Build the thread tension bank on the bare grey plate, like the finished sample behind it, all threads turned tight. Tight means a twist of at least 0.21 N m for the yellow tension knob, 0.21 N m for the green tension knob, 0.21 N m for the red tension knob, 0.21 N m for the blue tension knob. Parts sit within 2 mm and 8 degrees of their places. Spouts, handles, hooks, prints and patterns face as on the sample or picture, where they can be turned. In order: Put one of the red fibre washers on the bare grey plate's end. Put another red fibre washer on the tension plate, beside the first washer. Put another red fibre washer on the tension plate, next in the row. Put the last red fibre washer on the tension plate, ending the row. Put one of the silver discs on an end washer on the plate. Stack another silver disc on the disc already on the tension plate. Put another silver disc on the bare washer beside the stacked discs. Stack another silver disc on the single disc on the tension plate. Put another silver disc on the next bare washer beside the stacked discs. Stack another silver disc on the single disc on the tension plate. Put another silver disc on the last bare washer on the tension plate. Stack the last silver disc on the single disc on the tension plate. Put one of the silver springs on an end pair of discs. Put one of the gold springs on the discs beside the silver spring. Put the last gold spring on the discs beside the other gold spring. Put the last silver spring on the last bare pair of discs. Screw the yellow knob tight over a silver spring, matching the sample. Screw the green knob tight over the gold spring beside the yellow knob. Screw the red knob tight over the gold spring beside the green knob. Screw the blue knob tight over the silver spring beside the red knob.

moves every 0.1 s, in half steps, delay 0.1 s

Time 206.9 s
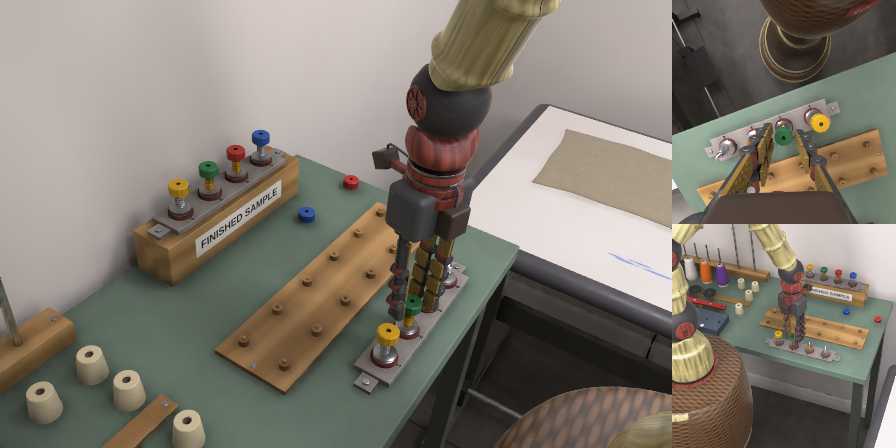C537 R528638398500600500428500431035e549479350

R501496496499392502500
R503496497499390502500
R503496497500390500500
R501498496500390500500
R501498498500390500500
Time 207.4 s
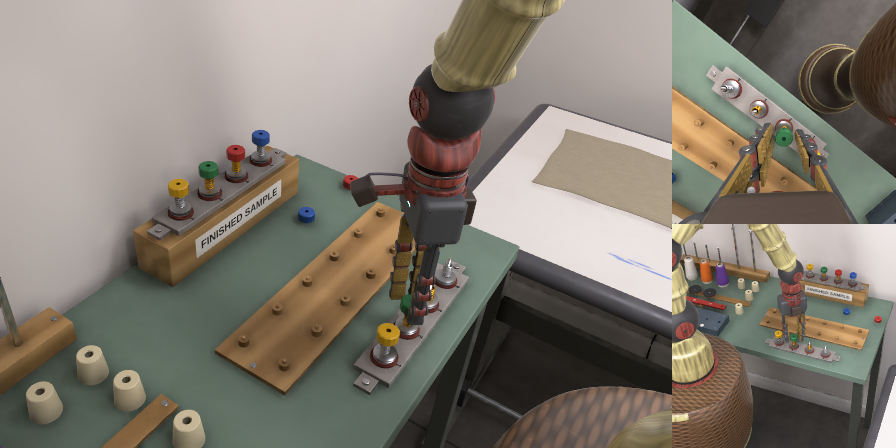C537 R528638398500600500523500403035e549478350

R503498499500390500500
R503496499500392500500
R501496498500392500500
R501496498500390500500
R503498499500390500500
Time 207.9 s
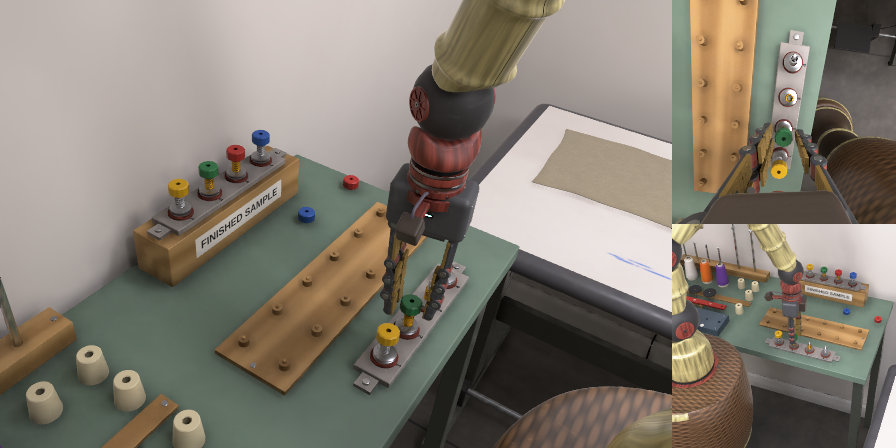C537 R528638398500600500595500470035e550478350

R503498499500390500500
R503498499500390500500
R501496498500390500500
R501496498500390500500
R500496500500390500500
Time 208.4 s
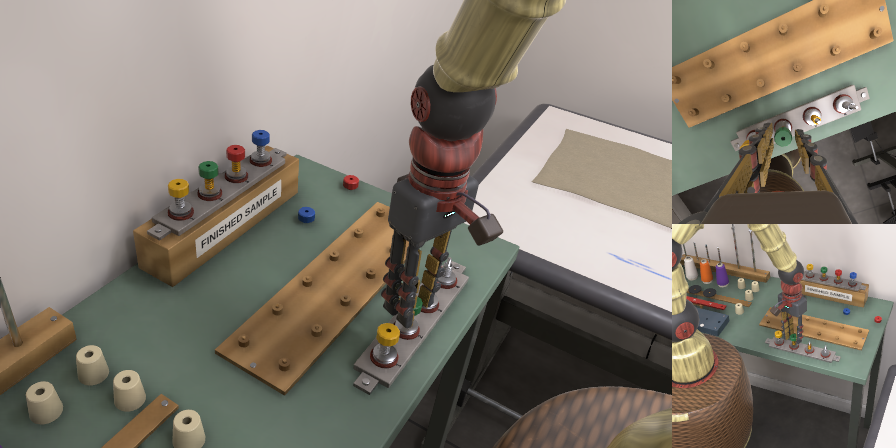C537 R529638398500600500566500575035e550478350

R500498500500392500500
R500498500500392500500
R501496498500390500500
R501496498500390500500
R501498498502390501500
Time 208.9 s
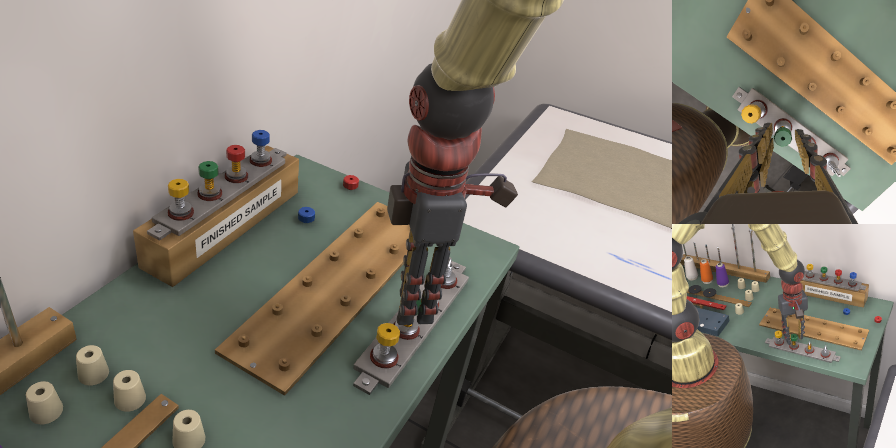C537 R529638398500600500479500598035e550479351

R501498498502390501500
R499496497500390500500
R499496497500390500486
R501498498500392500500
R501498498500398500500
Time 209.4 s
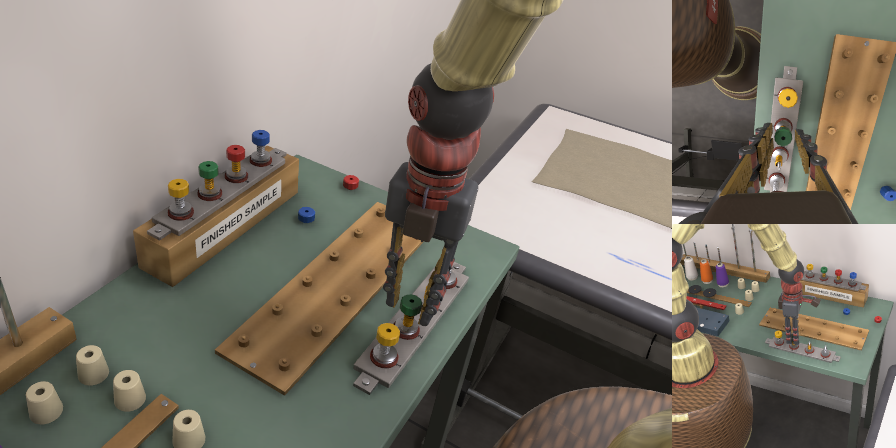C537 R528638398500600500405500531035e549478351

R501496498500434500500
hold
R501496498500508500500
R501496498500528500500
R501496498500552500500
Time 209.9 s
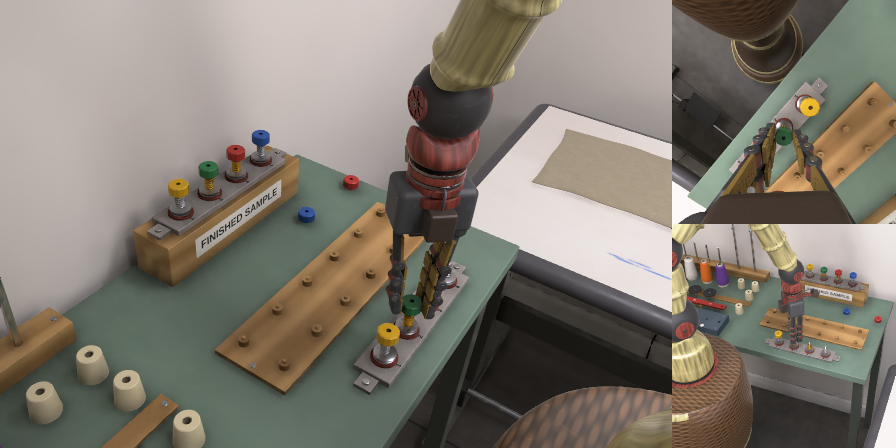C537 R528638399500600500401500485027e549478351

R501496498500572500493
R501496498500590500500
R501496498500602500500
R501496498502608501500
R501496498502610501500
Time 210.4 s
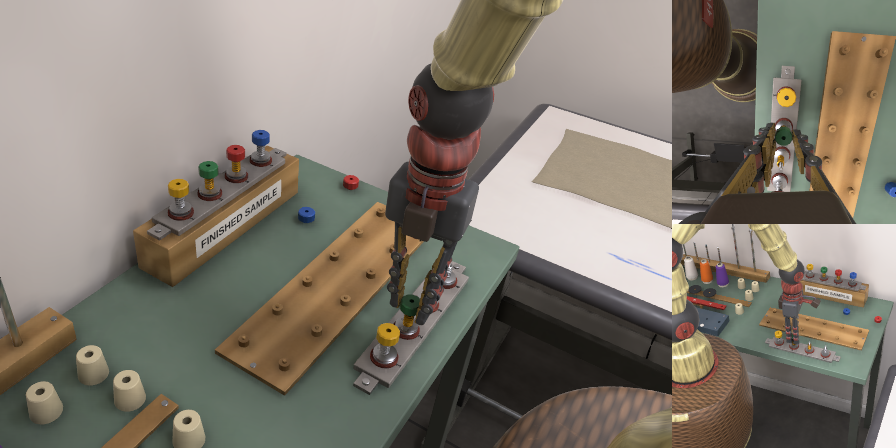C537 R529639399500600500422500562026e549478351

R501496498500610500500
R501496498500610500500
R501496498500610500500
R501496498502608501500
R501496498502608501500
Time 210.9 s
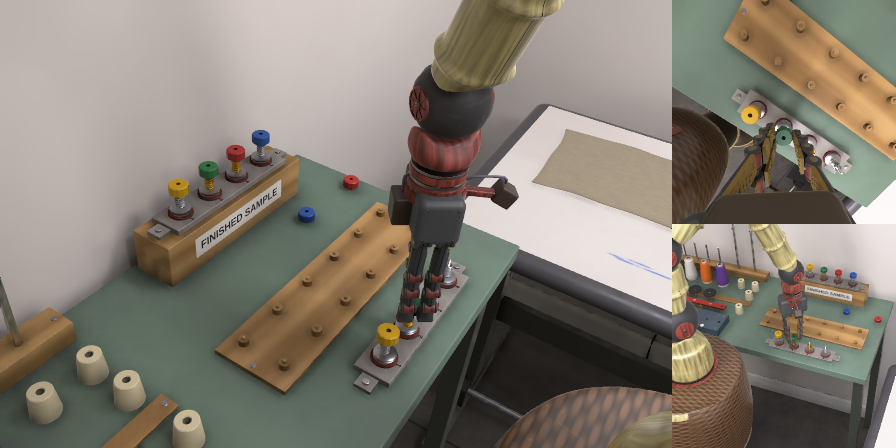C537 R529639398500600500504500600026e549479351

R501498498502610501500
R500498500502610501500
R500496500502610501500
R500496500502610501500
R500496500502608501500
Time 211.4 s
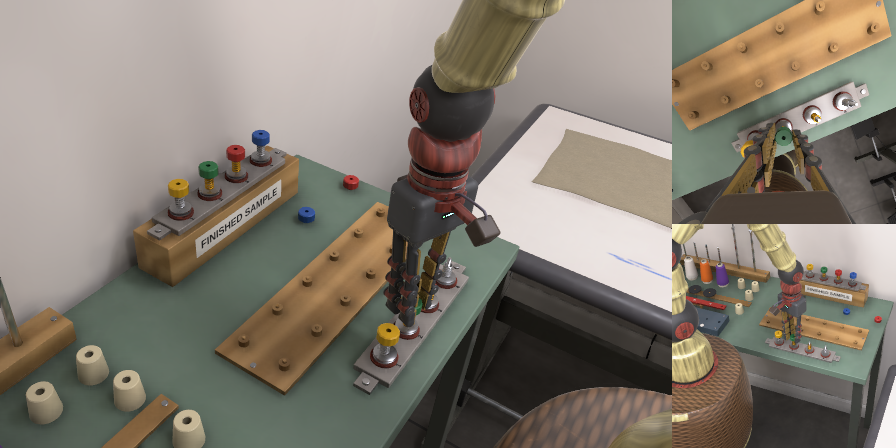C537 R529639398500600500592500538026e550479350

R500498500502608501500
R500498500500610500500
R500496500500610500500
R500496500502610501500
R502496501503610499504
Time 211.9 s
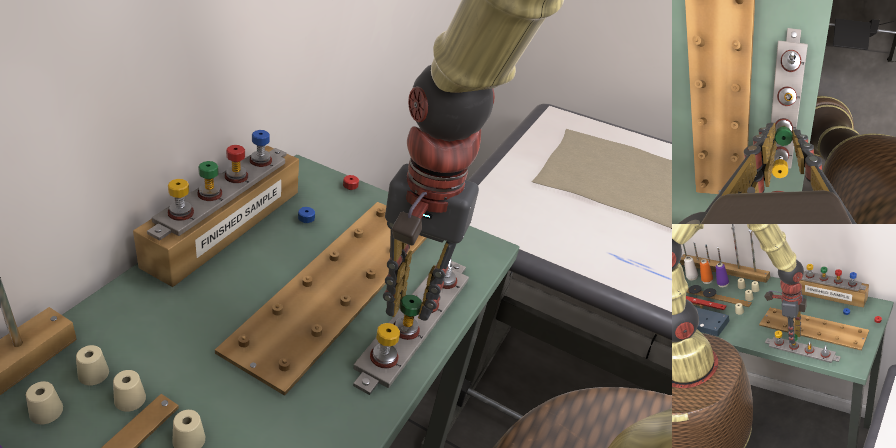C537 R528639398500600499586500449026e549479350

R502496501500610500500
R502496501500610500500
R502498501503608499500
R502498501501608498500
R502498501500610500500
